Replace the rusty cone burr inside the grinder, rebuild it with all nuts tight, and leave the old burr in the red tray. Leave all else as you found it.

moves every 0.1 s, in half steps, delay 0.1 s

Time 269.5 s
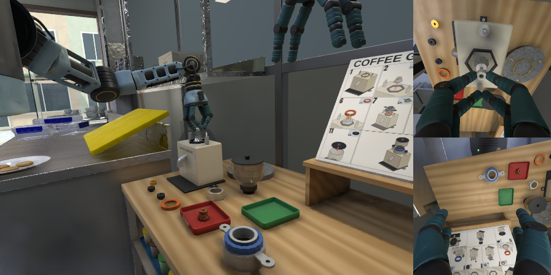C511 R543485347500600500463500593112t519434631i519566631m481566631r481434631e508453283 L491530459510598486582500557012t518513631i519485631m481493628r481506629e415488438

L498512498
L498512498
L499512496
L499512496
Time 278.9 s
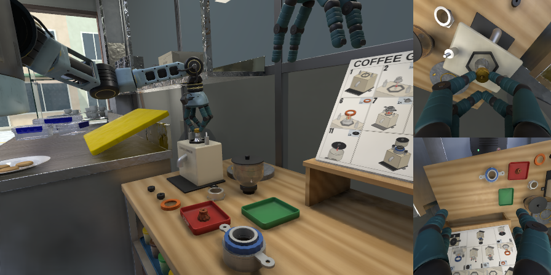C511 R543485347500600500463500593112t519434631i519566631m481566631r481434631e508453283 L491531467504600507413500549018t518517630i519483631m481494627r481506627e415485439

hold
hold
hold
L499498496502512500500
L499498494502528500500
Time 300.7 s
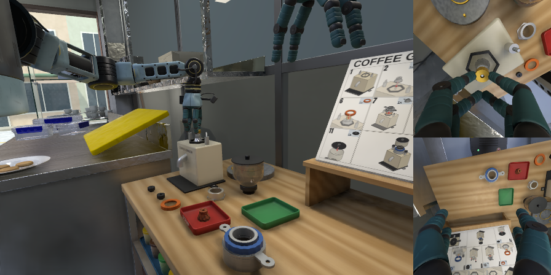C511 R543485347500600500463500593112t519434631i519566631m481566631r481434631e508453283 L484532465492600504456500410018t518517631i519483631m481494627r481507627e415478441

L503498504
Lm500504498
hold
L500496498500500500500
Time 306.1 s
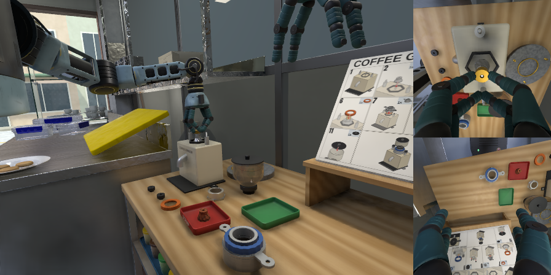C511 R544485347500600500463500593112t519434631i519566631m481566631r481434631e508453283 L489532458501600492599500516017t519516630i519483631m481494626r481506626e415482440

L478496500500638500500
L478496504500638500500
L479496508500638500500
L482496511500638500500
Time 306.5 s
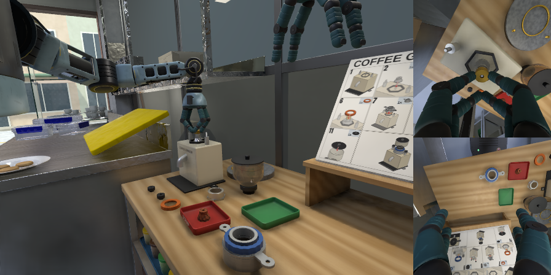C511 R543485347500600500463500593112t519434631i519566631m481566631r481434631e508453283 L486532459495600493584500446017t519516630i519483631m481494626r481506626e415480440

L486496514500638500500
L488496516500638500500
L493496519502638500500
L497498519502638500500
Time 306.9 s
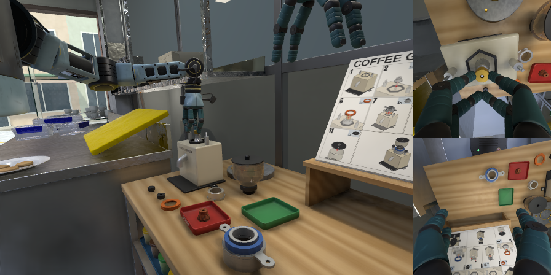C511 R543485347500600500463500593112t519434631i519566631m481566631r481434631e508453283 L484532462491600498516500401017t519516630i519483631m481494626r481506626e415479441

L503498518500638498500
L505496517500630500500
L506496511500592500500
hold
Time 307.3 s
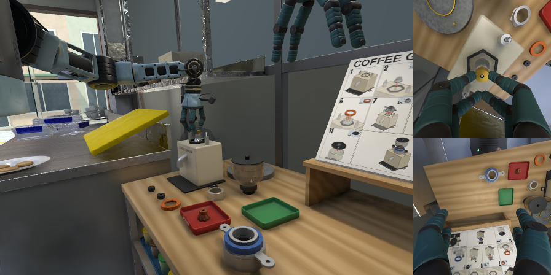C511 R543485347500600500463500593112t519434631i519566631m481566631r481434631e508453283 L485532465493600505443500418017t519517630i519483631m481494626r481506626e415478441

hold
hold
hold
L497496494500476500500t500488496i500519493m500508497r500492497
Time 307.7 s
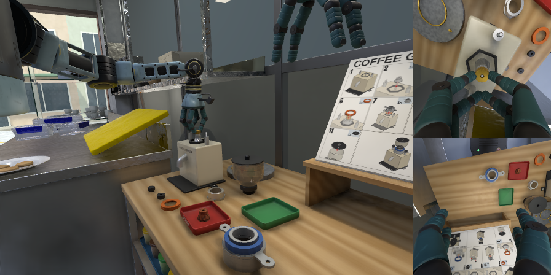C511 R543485347500600500463500593112t519434631i519566631m481566631r481434631e508453283 L485532466493600505438500421017t519517630i519483631m481494626r481506626e415478441

L494496491500450498500t500496499i500506498m500503499r500497499
L493498485500414498500t500501500i500499500m500499500r500501500
L495498481500388500500t500503500i500497500m500497500r500503500
L496498478500370500500t500504500i500495500m500495500r500505500
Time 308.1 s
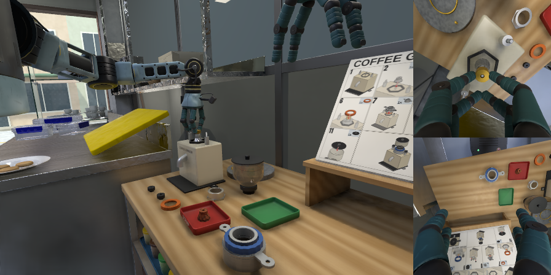C511 R543485347500600500463500593112t519434631i519566631m481566631r481434631e508453283 L484532463492600501486500401022t519520631i519481631m481492627r481508627e415479441

L500498478500366500500
L502498477500364500500
L507498479500364500500i500499500m500495502r500506502
L511498480500364500500m500492503r500508503
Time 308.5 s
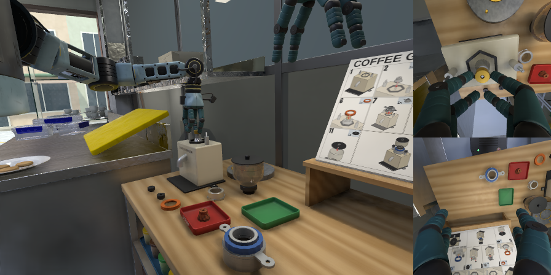C511 R543485347500600500463500593112t519434631i519566631m481566631r481434631e508453283 L485532460493600495555500417028t519522631i519478631m481488627r481512627e415480441

L514498484500366500500t500501500m500491503r500509503
L516498487500366500500i500499500m500492502r500508502
L517498491500366500500
L517498495500364500500m500496501r500504501
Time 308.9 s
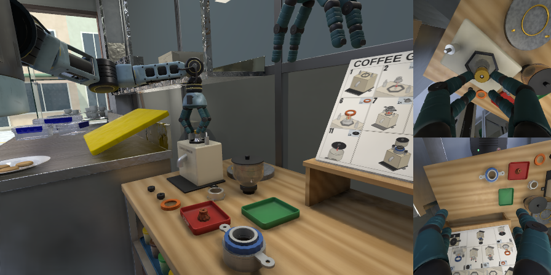C511 R543485347500600500463500593112t519434631i519566631m481566631r481434631e508453283 L488532458499600492599500483029t519523631i519477631m481479630r481521630e415481440

L518498499500364500500
L517498503500364500500
L515498508500366500500
L514498510500366500500
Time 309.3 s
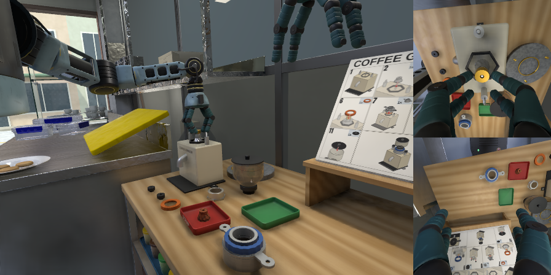C511 R543485347500600500463500593112t519434631i519566631m481566631r481434631e508453283 L491532459505600493579500561030t519523631i519477631m481477631r481523631e415482440

L510498513500366500500
L507498515502366500500
L503498518502364500500
L499498516502364500500
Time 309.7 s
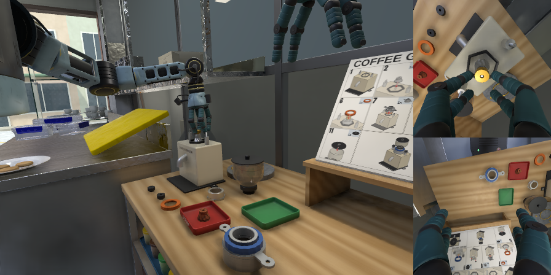C511 R543485347500600500463500593112t519434631i519566631m481566631r481434631e508453283 L493532463508600500499500600030t519523631i519477631m481477631r481523631e415483440

L495498517500364500500
L490498516500366500500e507510495
L488498514500374500500e507514493
L491498508500412500500
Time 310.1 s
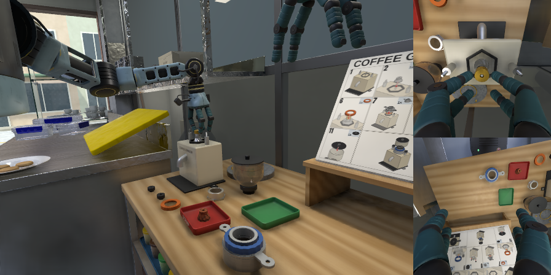C511 R543485347500600500463500593112t519434631i519566631m481566631r481434631e508453283 L492532466506600505434500575030t519523631i519477631m481477631r481523631e416484439

L494498501500454500500
hold
L497498496
hold
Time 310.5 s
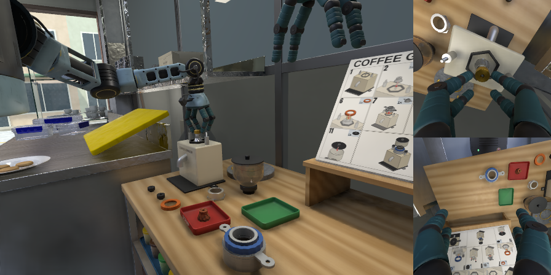C511 R543485347500600500463500593112t519434631i519566631m481566631r481434631e508453283 L491532466505600506420500561030t519523631i519477631m481477631r481523631e416485439

Lt500494500i500506500m500505500r500495500
L497498496502502500500t500497500i500503500m500502500r500498500
L499498496502504500500t500491497i500514496m500513496r500487496
L499498496500510500500t499500500i500505500m500504500r500496500
L501498496500516500500i500499500m500503501r500497501
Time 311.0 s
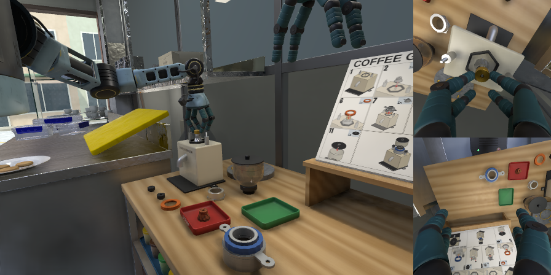C511 R543485347500600500463500593112t519434631i519566631m481566631r481434631e508453283 L492532466505600506423500564022t519519631i519481631m481485629r481515629e416485439

L501496494500534500500t500501501m500501502r500499502
L503498491500554500500i500499500m500502501r500498501
L504498487500582498500t500493498i500511497m500508497r500492497
L505498483500604498500t500485494i500524491m500520491r500481491
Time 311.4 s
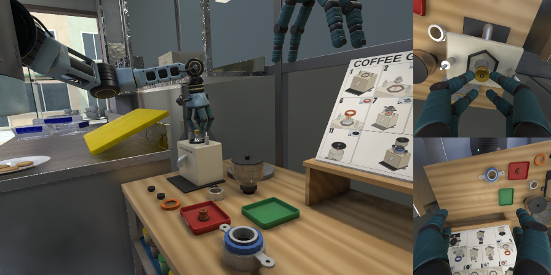C511 R543485347500600500463500593112t519434631i519566631m481566631r481434631e508453283 L492532465507600505444500583022t519519631i519481631m481487631r481513631e416485439

L505498481500618500500t500478490i500534483m500529483r500471483
L501498480500622500500t500479490i500533482
L498496478500624500500i500533482
L494496479502624500500r500479487
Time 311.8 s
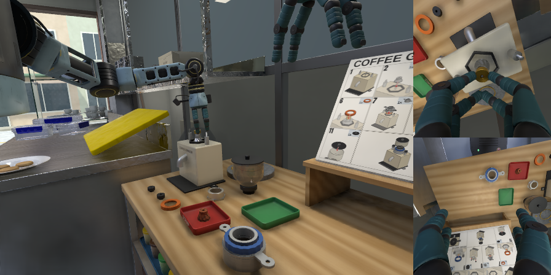C511 R544485347500600500463500593112t519434631i519566631m481566631r481434631e508453283 L493532462508600499513500599017t519516630i519484631m481495627r481505627e415484439

L491496481502624500500
L487496482500622500500
L486496486500614500500
L486496488500606500500
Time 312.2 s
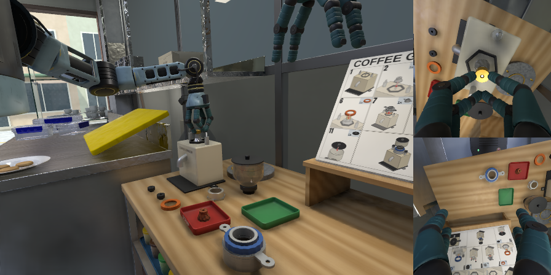C511 R544485347500600500463500593112t519434631i519566631m481566631r481434631e508453283 L491532459505600493581500559016t519516630i519484631m481495627r481505627e415483440

L487496492500600500500
L485496492500598500500
L485496494500596500500
L483496497502596500500
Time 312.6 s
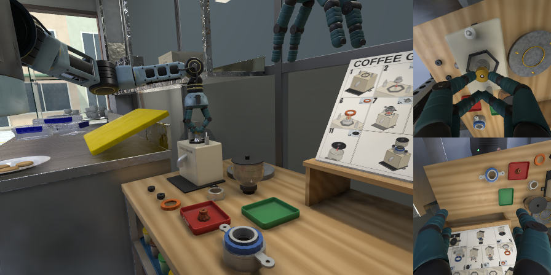C511 R543485347500600500463500593112t519434631i519566631m481566631r481434631e508453283 L489532458501600491599500510016t519516630i519484631m481495627r481505627e415482440

L484496501502596500500
L484496503502596500500
L485496505500596500500
L487496506500596500500
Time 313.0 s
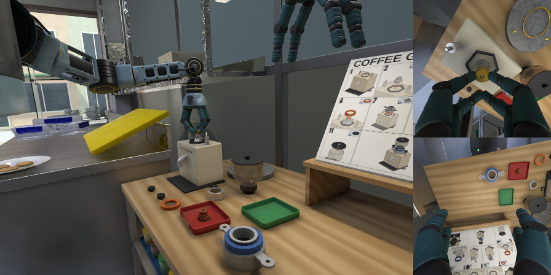C511 R543485347500600500463500593112t519434631i519566631m481566631r481434631e508453283 L486532459496600493589500454016t519516630i519484631m481495627r481505627e415481440

L487496508500596500500
L489496508500596500500
L491496510500596500500
L494496511500598500500
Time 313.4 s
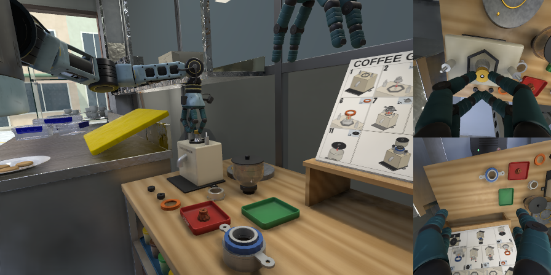C511 R543485347500600500463500593112t519434631i519566631m481566631r481434631e508453283 L484532461492600496549500413016t519516630i519484631m481495627r481505627e415480440

L494496513500598498500
L496496513500598498500
L498496512502596498500
L502496512502594500500
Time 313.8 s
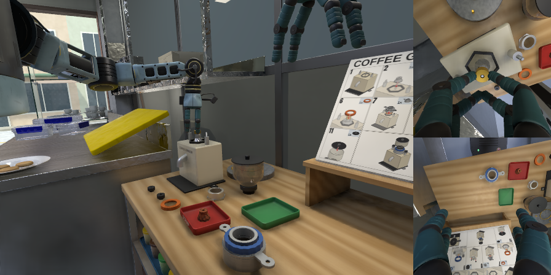C511 R544485347500600500463500593112t519434631i519566631m481566631r481434631e508453283 L484532463492600500492500400017t520517630i519484631m481495627r481505627e415479441

L497498496500494500500
hold
hold
hold
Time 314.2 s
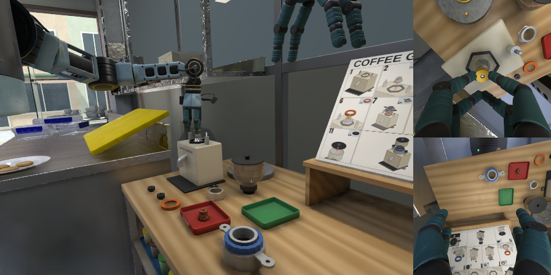C511 R544485347500600500463500593112t519434631i519566631m481566631r481434631e508453283 L484532463491600500494500400017t519517630i519484631m481495627r481505627e415479441

hold
Lt499482493i501528485m500518489r500482489
Lt500492497i500513495m500508496r500492496
Lt500501500i500499500m500499500r500501500
Lt500503500i500497500m500497500r500503500
Lt500504500i500495500m500496500r500504500
Lt500515500i500486500m500481502r500519502
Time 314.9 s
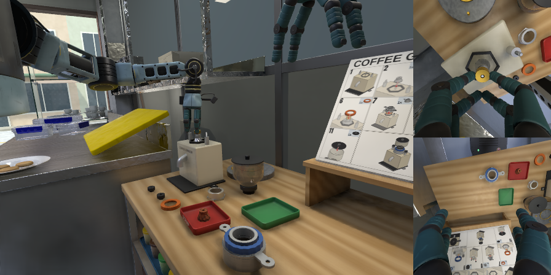C511 R543485347500600500463500593112t519434631i519566631m481566631r481434631e508453283 L484532463492600500495500400023t519520630i519481631m481492628r481508627e415479441

Lt500518500i500484500m500477503r500523503
Lt500511501i500488500m500479503r500521503
Lm500486502r500514502
hold
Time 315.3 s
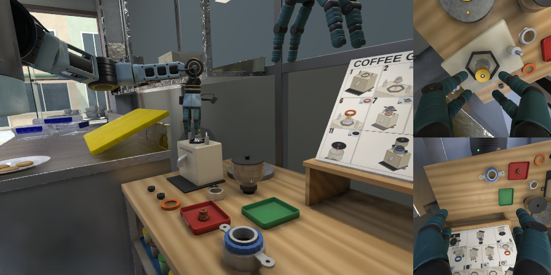C511 R543485347500600500463500593112t519434631i519566631m481566631r481434631e508453283 L484532463492600500495500400052t519535631i519467631m481470631r481530631e415479441

Lm500496500
Lr500502500
L497496496
L497482496
L499464496500498500500
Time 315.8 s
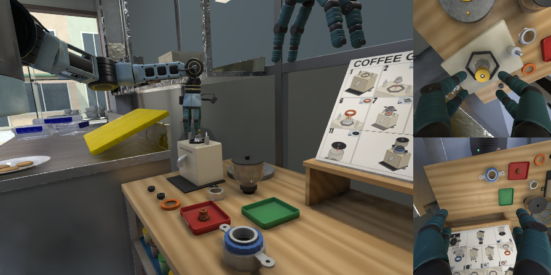C511 R543485347500600500463500593112t519434631i519566631m481566631r481434631e508453283 L484531463492600500495500400051t519534631i519466631m481466631r481534631e414479441

L501448496502484500500
L500442490504464499500
L510438472506434497500
L518440448506408497500
